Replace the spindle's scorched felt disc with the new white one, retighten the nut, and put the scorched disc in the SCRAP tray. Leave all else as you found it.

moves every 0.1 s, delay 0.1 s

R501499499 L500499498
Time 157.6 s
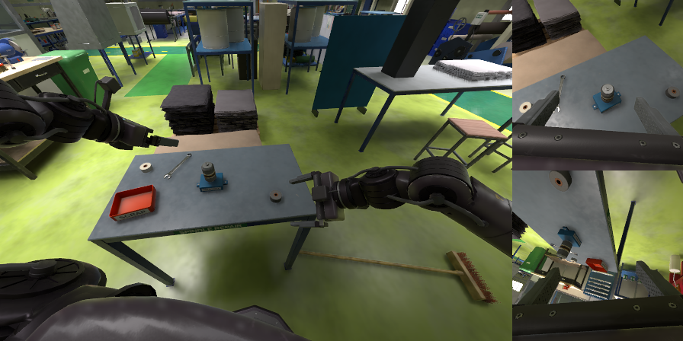C546 R527604325432567529496537407110e626569251 L431574362524566572591511460110e389511242

B503503504
L501499499 B510510515
R499500500 B520520531
B528530545
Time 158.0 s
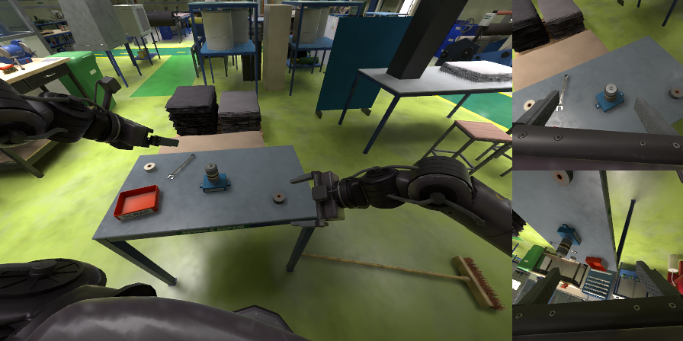C545 R527603326431566530496537407110e624569254 L430572363523565572591512460110e387512245

B535537555
B539542561
B541544565
B540544564
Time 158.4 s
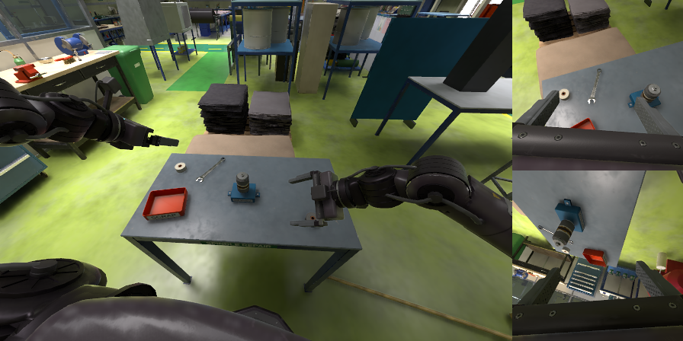C546 R527604325431567529496536407110e625569250 L431574362523566571591511460110e388511242

B537541560
B532535552
B525527541
B517518527
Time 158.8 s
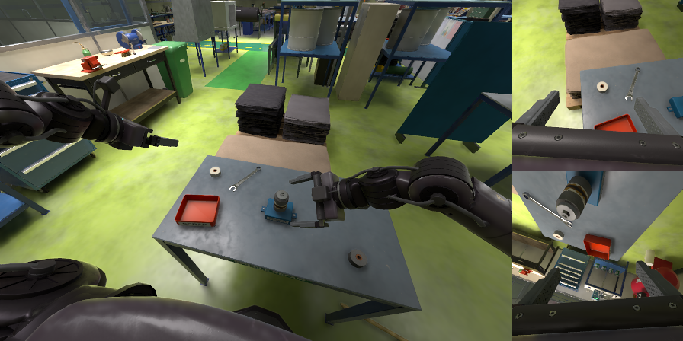C546 R528604324432567529496536407110e627569249 L431574362524566571591511460110e390511240

B507508512
hold
hold
hold
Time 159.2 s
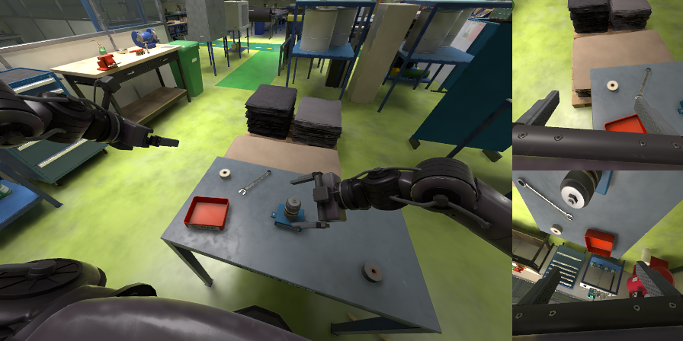C546 R528604324432567530496537407110e626569250 L431573362524565572591512460110e389511242

hold
hold
hold
hold
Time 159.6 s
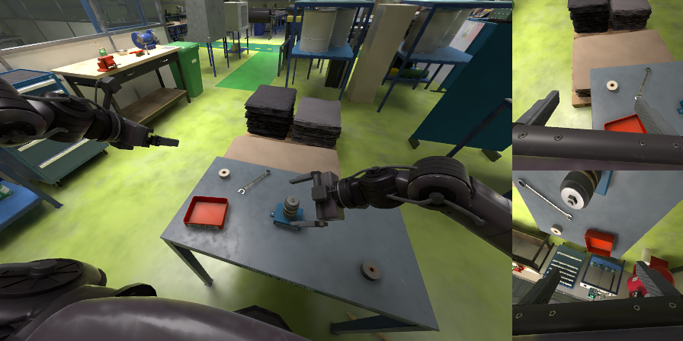C546 R527604325432567529496536407110e626569251 L431574362524566571591511460110e389511242

hold
hold
R501501501498502499460 L505502499500501500466
R502504505496505497460 L510508500
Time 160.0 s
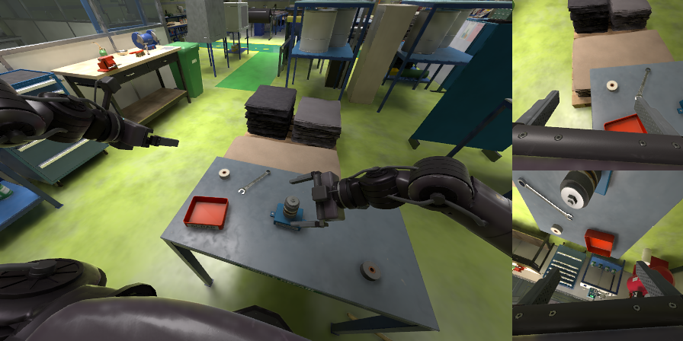C546 R527604325432568529495536407110e625569252 L431574363524566572591511459110e388512243

R503507510494509494460 L519515500499503499500
R504510513492512492500 L528520499499505498500
R505511513490513492460 L536526498499506498500
R505511512490513492460 L540529498499506498500
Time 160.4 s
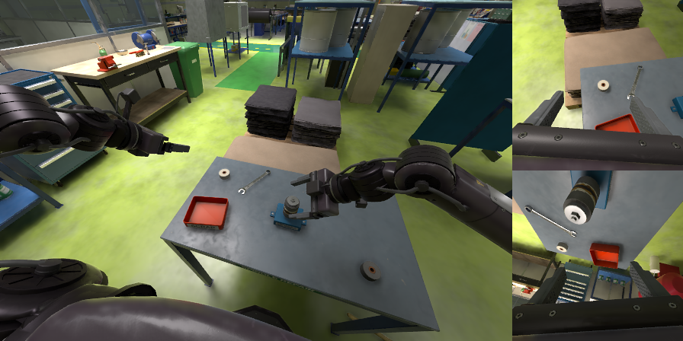C546 R529608331445578531482525405078e621567261 L443583363530566569588509453082e386514252

R505510512491513492460 L541530499499506498500
R505510511491512491469e484487526 L542530498499507498500
R505509509490512491500e484480525 L542530498499507498500
R504508508491512492500e483479523 L540528498499506498500
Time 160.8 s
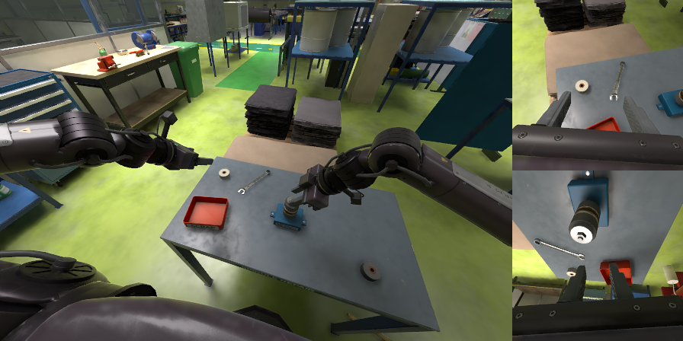C546 R531613336461588527467514407032e614562271 L462597363539566564583505444076e381526270

R503506506493510494500e486485517 L530522498500505498500
R503504503496507496500e490488512 L520514498500504498500
R503502500497505497500e492489510 L516510497
R502502500496505497500 L515510497500502499500e498575509
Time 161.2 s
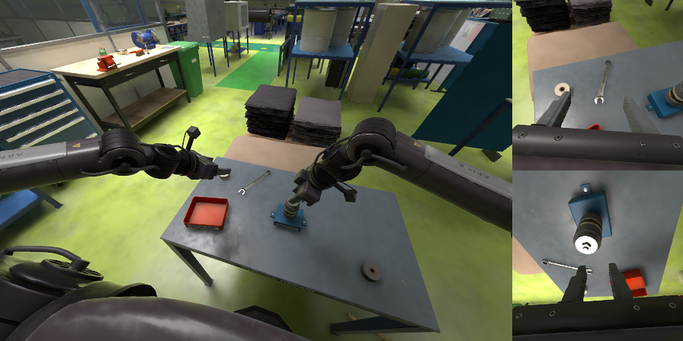C546 R532615338471593524456509410032e610555276 L473605362544566561580503440076e379545279

R502503502496505497500 L514511498500502499500e505579507
R502505504494507495500e486487513 L519516499499503499500e513568510
R504506505492511493500e479480517 L528519498499505499500e519556514
R505507506491512492500e475480518 L525516498499504499500e516540511
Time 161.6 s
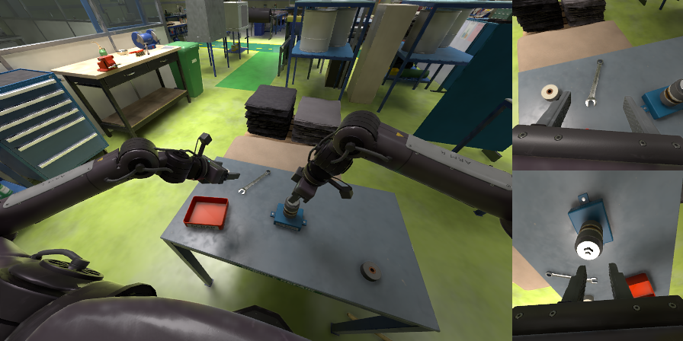C546 R533617340479596519449505414032e606553280 L480611363547566559577501437076e382569282

R505508504490512492500e472481518 L516510498500503499500e513523507
R504506503490513492500e470482517 L508504497e506511503
R503505502491513492500e469484515
R503505501493510493500e471489513
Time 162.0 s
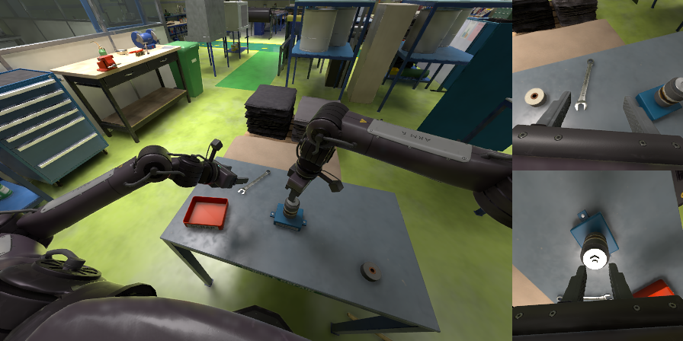C546 R535621342495600505431500427032e591542289 L486615362550565557575500434076e386580285

R503504501495509495500e478493509
R502502500497522498500e485488504
R501500499499540499500e489480500
R501499499500550500500e490477498 L501499498
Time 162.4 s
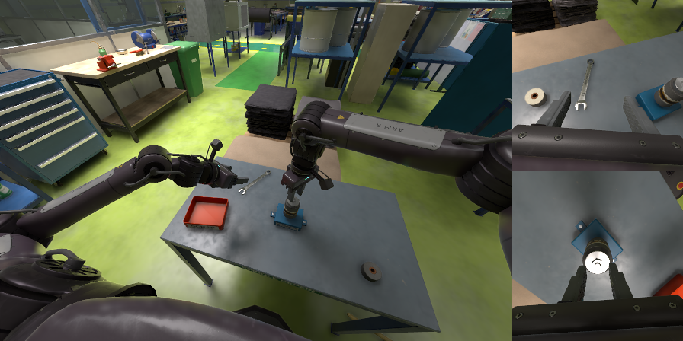C546 R535622343500600500410500456032e585536290 L486615362550565557575500434076e386580285

R500499498500552500500e491479497
R501499498500552500500e493487498
R501499499501552500500e497496500
R501500499501552500500e499502501
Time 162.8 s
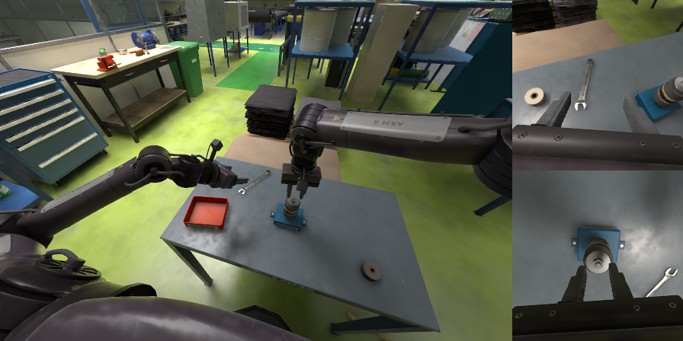C546 R536622343500600500406500534032e583530290 L486615362550565557575500434076e387580285

R501500498500552500500e498501501
R501499498500552500500e497500501
R500499498500552500500e499502501
R500499498500552500500e498501501
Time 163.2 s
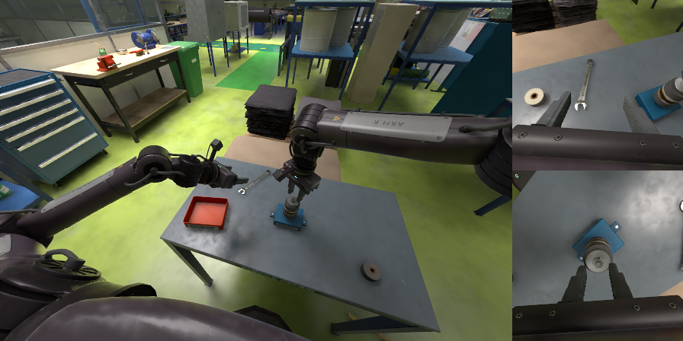C546 R535622343500600500458500591032e583530290 L486615362550565557575500434076e386580285

R501499499500552500500e499502501
R501499499500551500500e498501501
R501500498500552500500e498501501
R500500498500552500500e498501501
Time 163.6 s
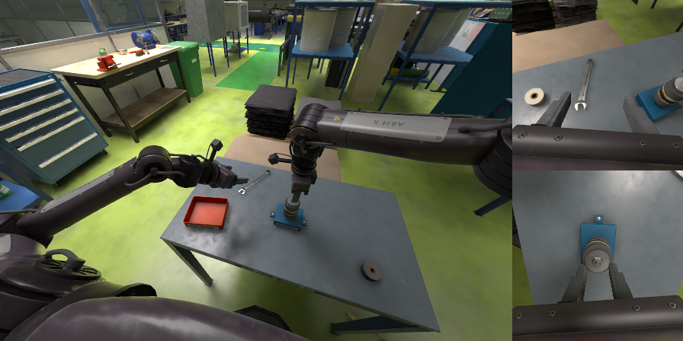C546 R536622343500600500535500594032e582530290 L486615362550565557575500434076e386580285

R500500498500550500500e497499501
R501499499500534500500e496497500
R501499499500514500500
hold
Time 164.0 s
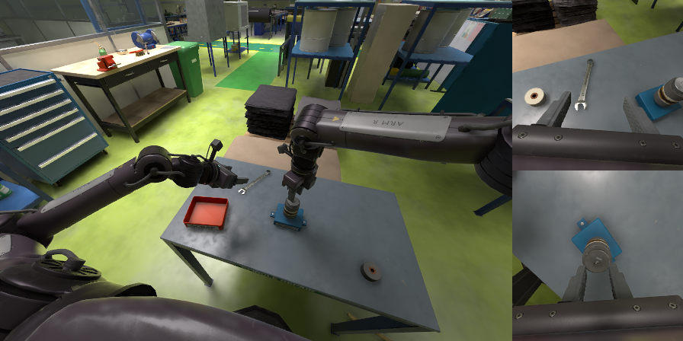C546 R536622343500600500576500565032e582529289 L486615362550565557575500434076e386580285

hold
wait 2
R501499498
R501498497 L501498498
hold
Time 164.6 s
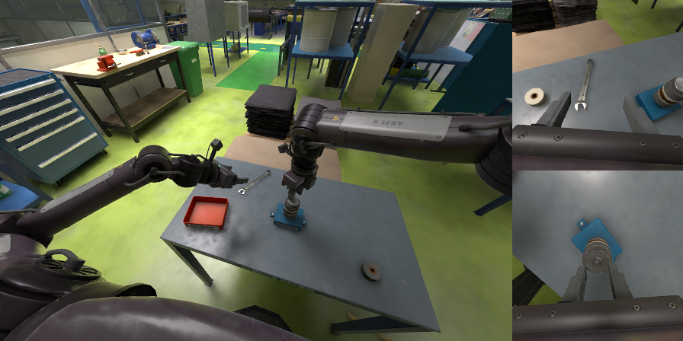C546 R536622343500600500576500565032e582529289 L486615362550565557575500434076e387580285

hold
L500499498
hold
R501500499
R501502499501499500500
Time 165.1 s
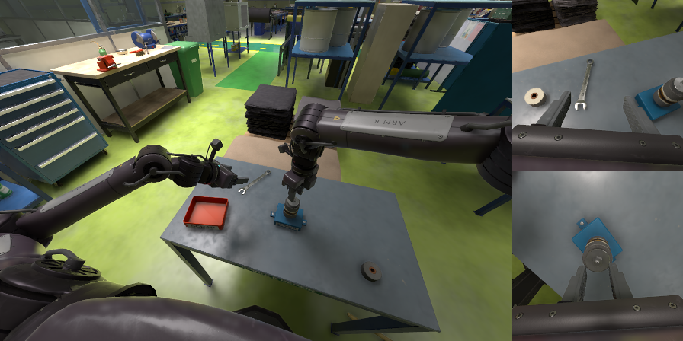C546 R536622343500600500576500565032e582529289 L486614362550565557575500434076e386580285

R500504499501498500500
R500505499500498500500
R500505499500498500500
R500505499500498500500
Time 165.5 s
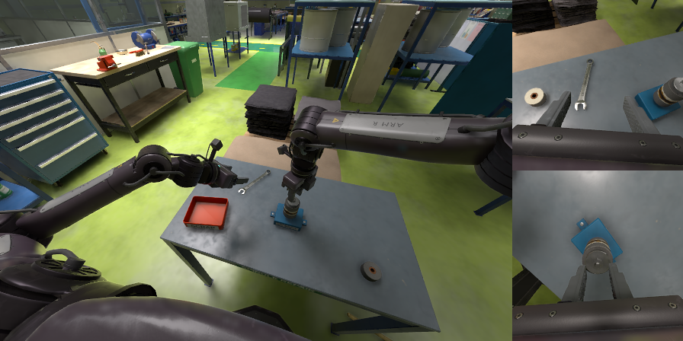C546 R535624343500600500575500567032e582530290 L486614362550565557575500434076e386580285

R501505499500498500500
R501504499
R500504499500498501500
R500504499
